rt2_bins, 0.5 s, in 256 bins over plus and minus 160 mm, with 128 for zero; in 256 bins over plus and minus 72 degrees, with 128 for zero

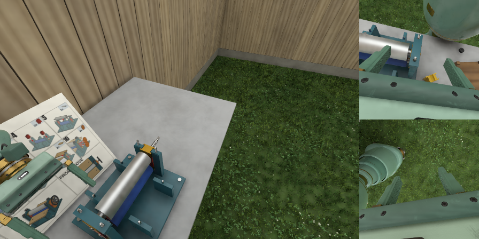R 321 -423 303, 1 1 -100, 39 -92 -1, 76. L 307 215 184, -41 -72 -56, -86 51 -1, 110. Base. Head -6 43. Camera 155 -9 564, 73 -7 -68, -10 -100 0

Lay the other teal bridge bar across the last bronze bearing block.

0 128 128 128 128 128 128 80 96 207 119 140 102 109 0 128 128 128 128 128
